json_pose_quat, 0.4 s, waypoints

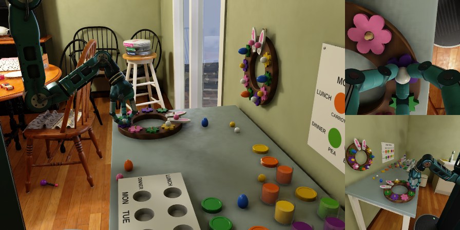R 355 -61 46, 1 0 -100, -61 79 -1, 14, tips 0 -15 151, 13 8 151, -13 7 151. Base. Camera -44 -1158 521, 45 81 -37, 87 -50 -2
{"arm": {"position": [0.355, -0.061, 0.046], "rotation": [0.003, -0.321, 0.947, -0.003], "gripper": 0.014, "thumb": [0.000, -0.015, 0.151], "index": [0.013, 0.008, 0.151], "middle": [-0.013, 0.007, 0.151]}, "base": [0.000, 0.000, 0.000]}

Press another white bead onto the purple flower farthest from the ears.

{"arm": {"position": [0.355, -0.061, 0.042], "rotation": [0.001, -0.320, 0.947, -0.001], "gripper": 0.020, "thumb": [0.000, 0.011, 0.135], "index": [-0.019, -0.011, 0.125], "middle": [0.020, -0.011, 0.124]}}
